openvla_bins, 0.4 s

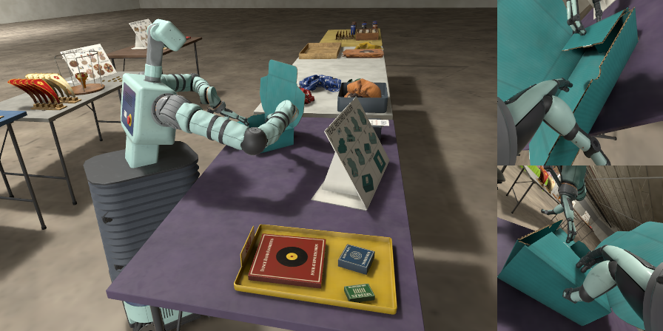R 97 -149 1729, -5 70 71, -32 -69 65, 44, tips 13 11 104, 18 67 105, 3 67 105. L -72 -164 1864, 7 90 43, -99 11 -8, 81, tips 13 31 89, 17 -111 90, 3 -110 91. Base. Camera 698, -6 -90 -43

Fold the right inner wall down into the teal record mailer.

128 128 128 128 128 128 132 128 128 128 128 128 128 128 128 128 134 155 137 126 115 121 255 128 128 128 128 128 128 128 128 128 128 128 128
